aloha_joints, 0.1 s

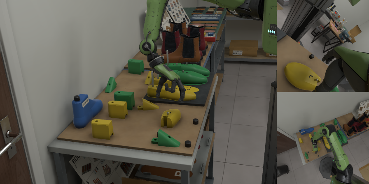R joints -57 129 102 41 18, 386 -303 130, 23 11 -97, -47 88 -1, 88, tips 15 -5 125, 23 98 125, 6 99 125, -10 40 66. Torso joints 789. Base. Camera 1220 715 746, -51 -76 -41, -81 58 -7
[-1.000, 2.251, 1.782, 0.712, 0.315, 0.92, 0.015, -0.005, 0.125, 0.023, 0.098, 0.125, 0.006, 0.099, 0.125, -0.010, 0.040, 0.066, 0.789, 0.000, 0.000, 0.000]

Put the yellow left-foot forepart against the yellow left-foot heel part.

[-1.000, 2.251, 1.782, 0.711, 0.316, 0.92, 0.015, -0.005, 0.125, 0.023, 0.098, 0.125, 0.006, 0.099, 0.125, -0.010, 0.040, 0.066, 0.761, 0.000, 0.000, 0.000]
